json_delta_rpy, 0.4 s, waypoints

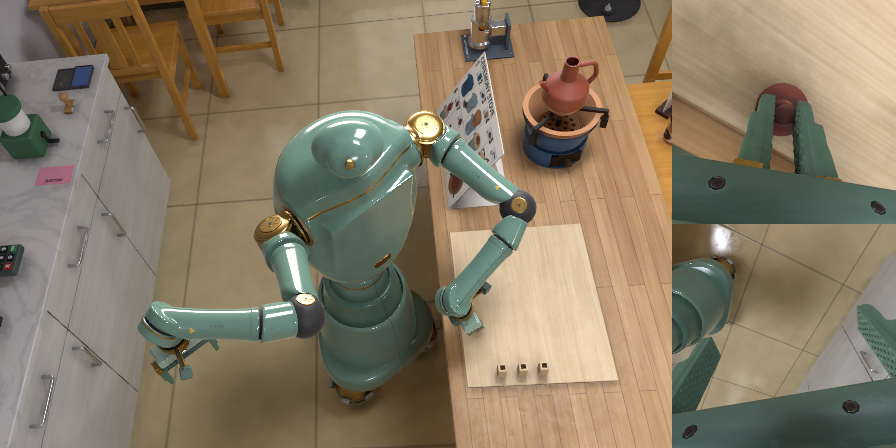R 195 -580 432, 0 0 -100, 0 -100 0, 110. L 431 93 49, 11 33 -94, 95 -31 0, 16. Base. Camera 935 -538 1821, -49 26 -84, 62 78 -12

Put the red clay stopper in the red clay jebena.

{"right": {"position": {"x": -0.1, "y": 0.2, "z": 0.1}}, "left": {"position": {"x": -3.1, "y": 8.6, "z": 42.2}, "rotation": {"roll": -0.1, "pitch": 0.0, "yaw": 0.0}, "grip": 0.00}, "base": {"forward": 0.0, "left": -0.1, "turn_left": 0.0}}
